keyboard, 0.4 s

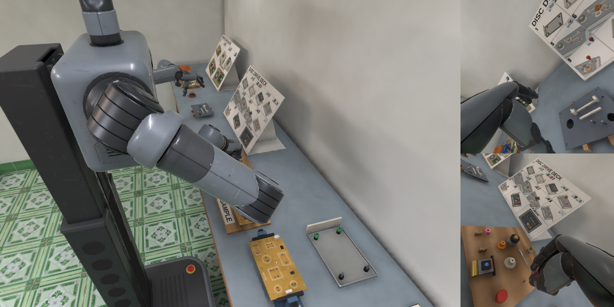R 0 639 809, 7 99 8, 64 -10 76, 5, tips 17 35 123, 24 56 124, 6 58 125, -13 42 57. L -204 581 1385, 5 92 38, -81 27 -52, 96, tips 17 13 122, 29 -106 123, 6 -107 125, -18 -107 121. Base. Camera 714, 0 60 80, 100 0 0

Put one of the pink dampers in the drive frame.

R> d56 r21 s59 i5 e7 l7 x5
